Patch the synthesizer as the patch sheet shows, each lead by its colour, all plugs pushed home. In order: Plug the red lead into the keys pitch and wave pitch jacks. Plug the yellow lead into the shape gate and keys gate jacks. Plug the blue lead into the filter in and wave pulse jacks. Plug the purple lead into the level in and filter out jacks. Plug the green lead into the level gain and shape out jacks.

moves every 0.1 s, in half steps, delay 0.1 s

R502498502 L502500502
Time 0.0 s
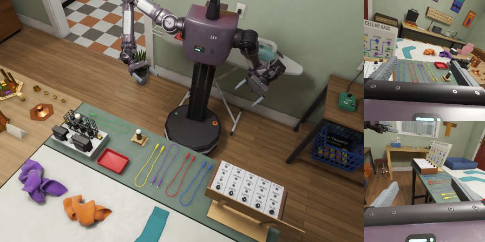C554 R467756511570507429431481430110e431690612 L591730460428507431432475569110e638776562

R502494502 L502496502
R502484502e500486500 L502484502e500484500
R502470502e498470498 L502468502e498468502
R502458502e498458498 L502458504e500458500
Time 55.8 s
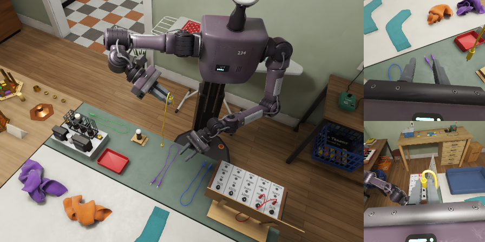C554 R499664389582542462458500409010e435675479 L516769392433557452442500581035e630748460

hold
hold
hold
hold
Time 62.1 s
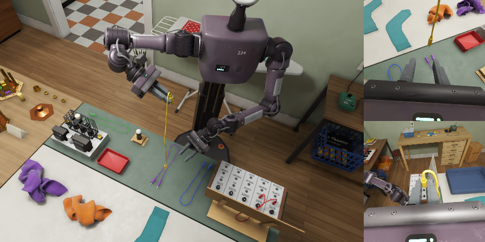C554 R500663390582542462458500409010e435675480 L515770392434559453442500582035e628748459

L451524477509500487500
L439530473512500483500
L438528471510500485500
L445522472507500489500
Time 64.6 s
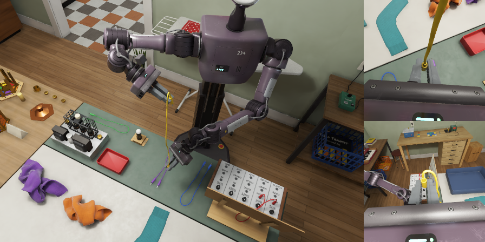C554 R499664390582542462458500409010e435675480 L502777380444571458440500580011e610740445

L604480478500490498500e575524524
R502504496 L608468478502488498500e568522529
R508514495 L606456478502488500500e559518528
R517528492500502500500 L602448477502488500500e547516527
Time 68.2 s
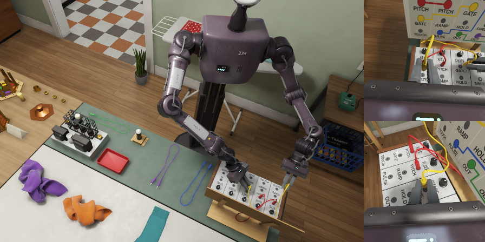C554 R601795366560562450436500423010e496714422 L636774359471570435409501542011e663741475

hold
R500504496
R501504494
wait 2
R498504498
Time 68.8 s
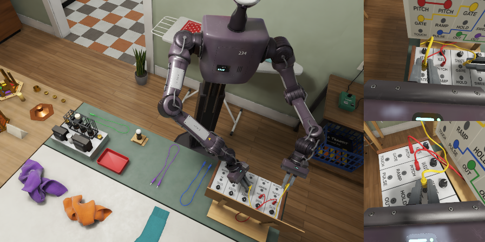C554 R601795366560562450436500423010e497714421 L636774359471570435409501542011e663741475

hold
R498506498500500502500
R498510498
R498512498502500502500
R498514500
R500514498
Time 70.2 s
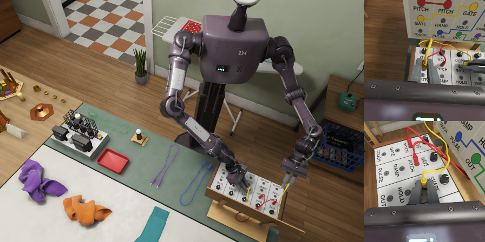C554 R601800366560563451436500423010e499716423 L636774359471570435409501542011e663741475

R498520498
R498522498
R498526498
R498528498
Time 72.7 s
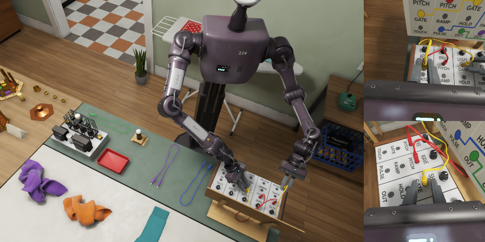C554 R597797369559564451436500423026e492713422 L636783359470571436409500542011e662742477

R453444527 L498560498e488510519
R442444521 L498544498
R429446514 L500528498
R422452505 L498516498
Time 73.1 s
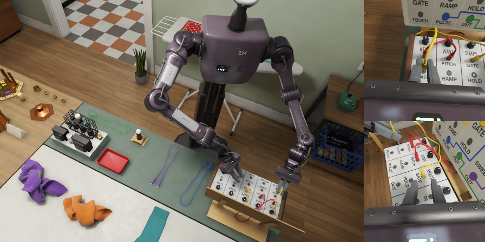C554 R586784375559564451436500423026e476703424 L636793359471570435409500542011e660743478

R422462501
R439476499
R462490498 L500502496
R481498496
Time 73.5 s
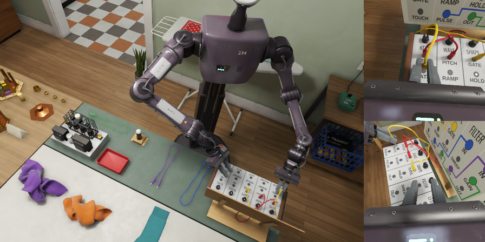C554 R571775376559564451436500423026e464697430 L636794359471570435409501542011e660743478

hold
hold
hold
L498504498
L496508496500500502500
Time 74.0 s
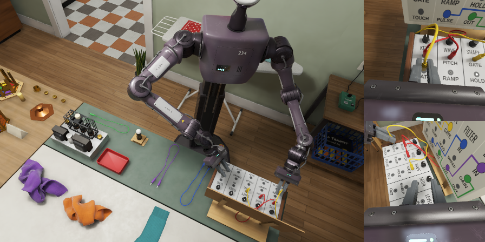C554 R570775375559564451436500423026e464697430 L636794359471570435409501542011e660743477

L496512496500498502500
L496512496
L498514496
L498514496
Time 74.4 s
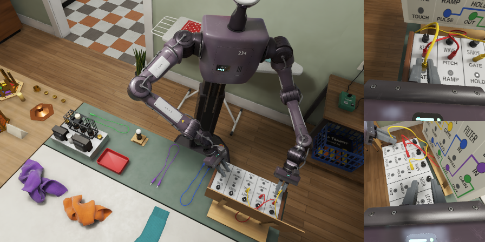C554 R570775375559564451436500423026e464697430 L636796359471570435409500541011e659744477

L498512498
L498514498
L500514498
L500514496
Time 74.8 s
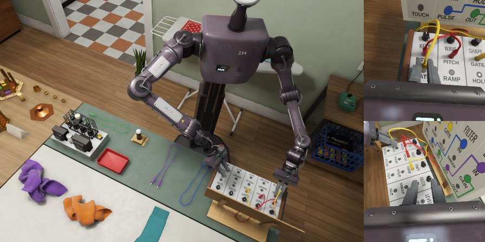C554 R570775375559564451436500423026e464697430 L636798359470570435409500541011e659744477

L498514496
L498514498
L500514498
L500516498
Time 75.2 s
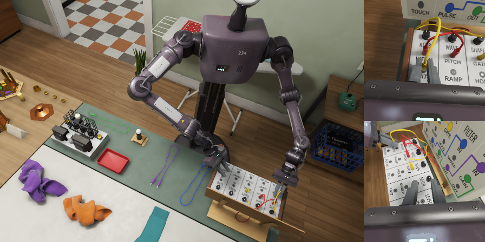C554 R570775375559564451436500423026e464697430 L636800359470570435409500541011e658744477

L500518498
L498518498
L498522498
L500524498
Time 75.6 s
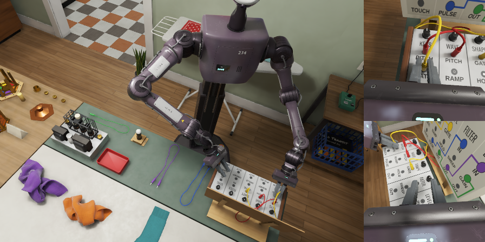C554 R570775376559564451436500423026e464697430 L636801359470569434409500541011e658744477

L500526498
hold
hold
hold
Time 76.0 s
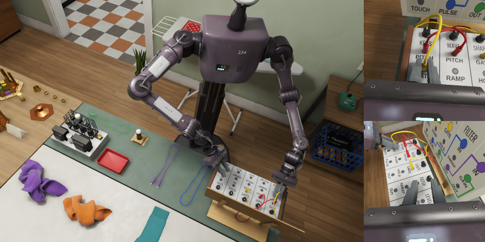C554 R570775376559564451436500423026e464697430 L636802359470569434409500541011e658744477

L500522498
L500526498
hold
L500524498
L500514498e515494512
L500506498504500498516e524490513
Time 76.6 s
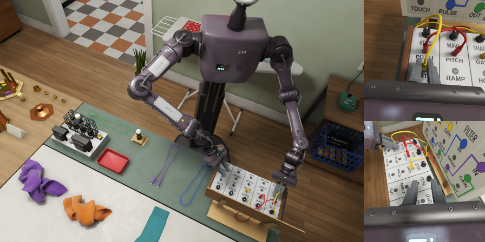C554 R570775376559564451436500423026e464697430 L636802359470569434409500541011e659744476

L500504498
R498502498
hold
L498502498
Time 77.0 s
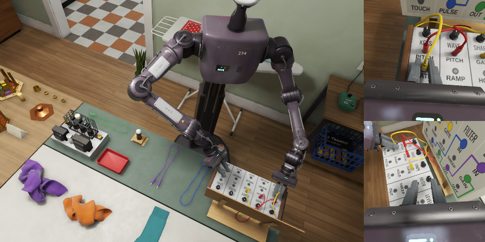C554 R570775375559564451436500423026e464697430 L636803359471570435409500541027e660743476

hold
R498504500 L498502500
R499500506506502497500 L500494504
R498492518515506494500 L505484510
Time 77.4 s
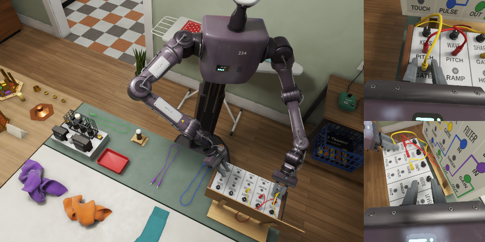C554 R570775376559564451436500423026e463697430 L636802359471570435409500541027e661743477

R500480538529514491500 L510468521
R502476554541520487500 L514452533
R501474564549524485500e483480510 L517442542
R500478568553526484500e485480508 L520440550500502502500e533476565
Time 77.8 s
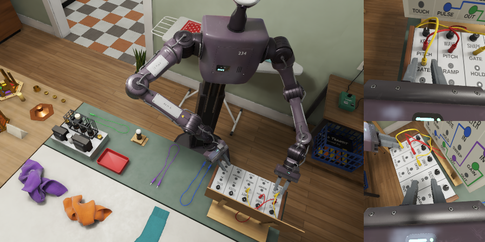C554 R570770386559570461429524434026e460694432 L639793366471570435409500541027e667739485

R497488565555526488500 L521442564498504502500e533472579
R494498559557528490500 L522446576496504502500
R492506553555530492500 L522452590494504503500
R487514550556532496500 L523454600494506503500e507454622
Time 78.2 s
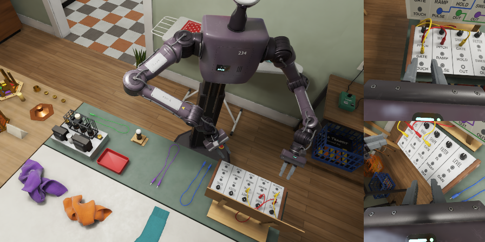C554 R569767400559578479421552467026e458693434 L644780382468568434410500543027e673732503

R485522542556532498500 L524456604494508503500e488456624
R481528532554532500500 L523458602492506503500e473456624
R477540525555532504500 L522460594494506503500e464456615
R472550517555534506500 L521464584494506503500e454462598
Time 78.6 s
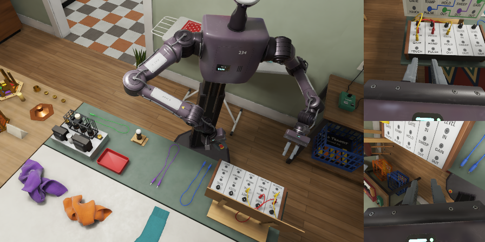C554 R566772410557582499418557510026e459695434 L649769405464564432412500547027e669724526

R469562507553534508500 L515476559496504502500e449482570
R466572504552534512500 L508488535498502502500e452502543
R464576498550534517500 L504496514e467504526
R461576492550532519500
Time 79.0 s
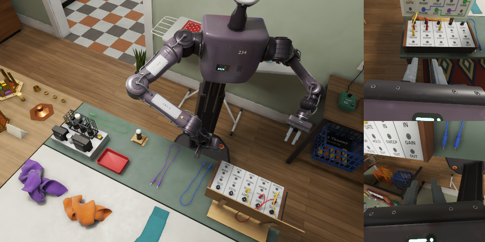C554 R559785412552584518423537552026e464701431 L652764418461562432413500549027e661723534

R463574490546530517500
R467574492540526518500
R473568491528520513500
R483560492517512508500
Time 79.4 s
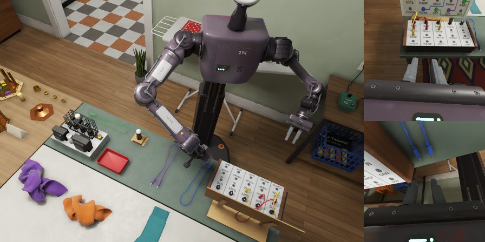C554 R552801410546581535434506575026e473708428 L652764418461562432413500549027e661723534

R489544495509506505500
R496528496
R498516496
hold
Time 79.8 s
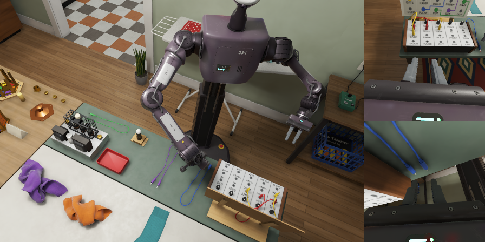C554 R550808410545581538437500578026e477710427 L652764418461562432413500549027e661723534

hold
hold
R500514496504500496500
R502526498507500489500
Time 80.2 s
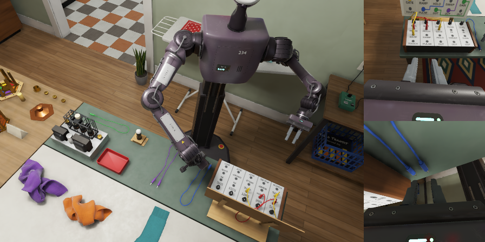C554 R550809410546580538437500578026e477711427 L652764418461562432413500549027e661723534

R502538500510502485500
R502544500512502485500
R500540500509500489500
R500532498503500494500
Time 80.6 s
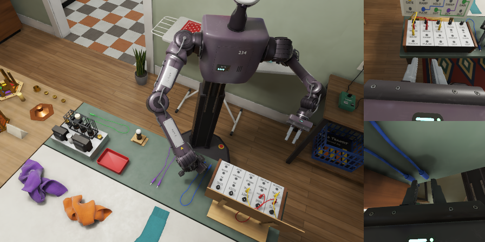C554 R551817411554572543437500578026e485717427 L652764418461562432413500549027e661723534

R500524496
R498516496
R498510496
R498508496
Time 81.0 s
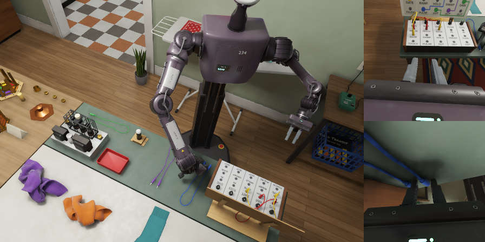C554 R551820411555571543438501578026e487718427 L652764418461562432413500549027e661723534

hold
R500506496502500500474
hold
R500506496500500500500
hold
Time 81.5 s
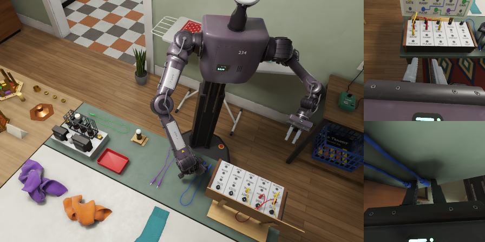C554 R551820411555571544438500578017e487718427 L652764418461562432413500549027e661723534

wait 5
R498506498
R498508498
hold
hold
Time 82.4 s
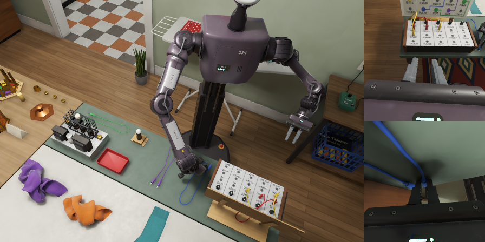C554 R551820411555571544438501578010e487718427 L652764418461562432413500549027e661723534

R498502498 L483504494500502500503
R498490498 L469504491500504500505
R497472494 L458502488500504500500
R497456494500500498500 L452504485500504500507
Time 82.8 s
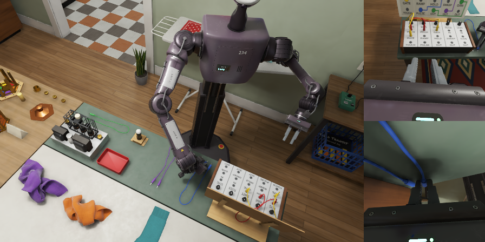C554 R551816411555571544438500578010e484717427 L647764417460562432414500551032e661724534

R493436493493496495500 L441506480500506500500
R487420491489492491500 L433506475500508500500
R480408486480488486500e420442519 L422504472500508500500
R474402483472482483500e417440531 L418506471500508500500
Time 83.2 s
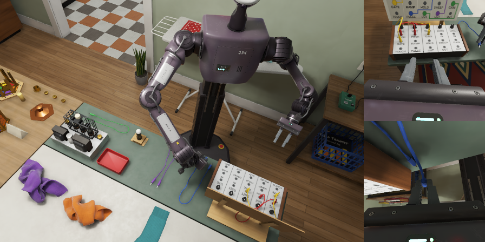C554 R549799409557572539434512574010e470707429 L633765412456562435417500556034e662728528

R466396480461478478500e414440544 L416506471500508502500
R461394476455474475500e417438553 L415506475500510502500
R459392474453474475500e426440556 L413506479500510500500
R459392474451472477500e434442562 L413506481500508500500
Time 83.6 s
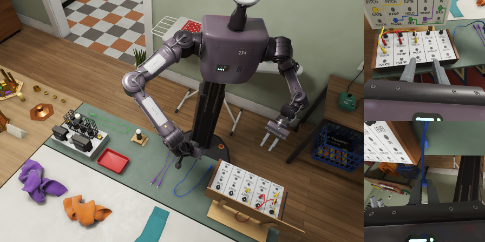C554 R541774404564572526427545552010e454694439 L614766406451561438421500562034e662734519

R457392475449472479500 L414506483498508500500e474526485
R457390475450474481500 L414506487498510502500e470526487
R457390475448474484500 L412506490500510502500
R459392474446472486500 L412508490500508500500
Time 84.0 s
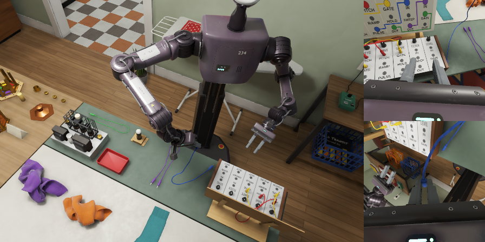C554 R532749399570570512429569513010e443684452 L595766404447560441426500567034e657741512

R459392472446474488500 L414508489500508500500
R459390472445476490500 L414506487500508502500e462524482
R461388474445476492500 L414506483498510502500e458524481
R465388478445476496500 L414506483498510500500e459522478
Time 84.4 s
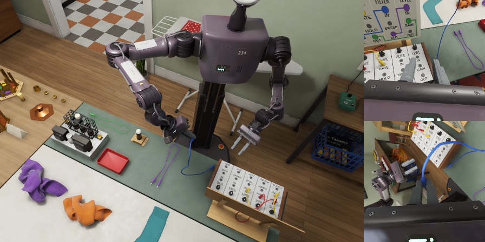C554 R523724394575566496436571469009e438678463 L576767401442560444430500572034e648748504

R476386481443476498500 L413506481500508500500e461518476
R484384484444476500500 L413506481500508502500e476512464
R491382487442478502500 L413506481498510502500e504504445
R495382489442480502500 L415508481498510500500e509502439
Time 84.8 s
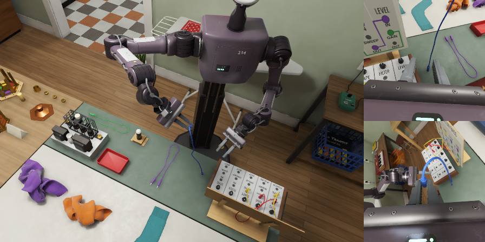C554 R519697391577561481446548431010e436675470 L557768397438559448436500576034e642751492

R497382490444482504500 L422506482498508500500e503500439
R497388492446482506500 L426506484500508502500e492500449
R497404494454486507500 L436506485500506502500e489498457
R497424492464490506500 L446506486498506502500e494496462
